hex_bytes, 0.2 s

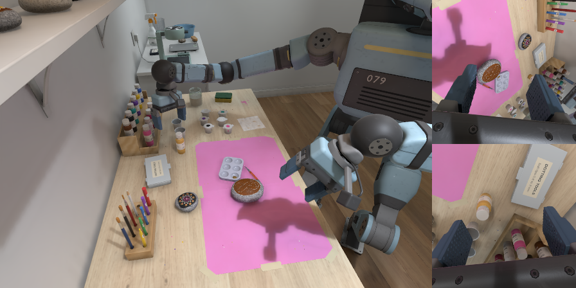R -178 459 709, 0 99 -15, -70 -11 -71, 94. L 171 391 344, -60 80 10, -74 -59 32, 67. Camera 1397, -2 63 78, 100 3 0

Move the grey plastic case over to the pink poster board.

7948D98E97D77FC9AF000845835A325AF8E06FD570
